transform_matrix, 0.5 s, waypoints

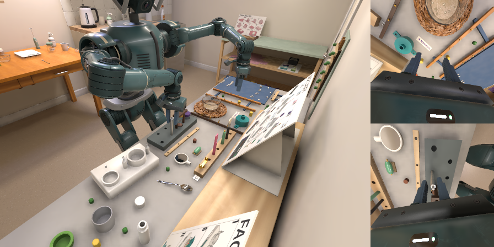R 309 -92 105, -1 -1 -100, -96 -26 1, 24. L 442 323 163, 1 -1 -100, -50 86 -1, 54. Base. Camera 741 -650 605, -44 68 -59, 82 57 4
right matrix: 0.262 -0.965 -0.010 0.309 -0.965 -0.262 -0.006 -0.092 0.003 0.011 -1.000 0.105; gripper: 0.024
left matrix: -0.864 -0.503 0.009 0.442 -0.503 0.864 -0.006 0.323 -0.005 -0.010 -1.000 0.163; gripper: 0.054
base: 0.000 0.000 0.000

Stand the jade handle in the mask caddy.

right matrix: 0.258 -0.966 -0.010 0.314 -0.966 -0.258 -0.005 -0.090 0.002 0.011 -1.000 0.147; gripper: 0.040
